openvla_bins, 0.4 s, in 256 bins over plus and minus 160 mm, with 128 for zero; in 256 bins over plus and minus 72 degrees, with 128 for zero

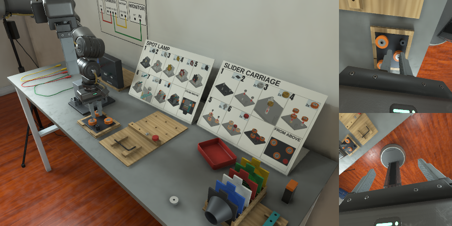R -210 -117 545, 0 83 55, 40 51 -77, 110. L -309 3 1098, 0 83 55, -79 34 -51, 20. Base. Camera 680, 0 -83 -55

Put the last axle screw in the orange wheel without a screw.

128 128 128 128 128 128 255 195 135 107 128 120 122 46 128 128 128
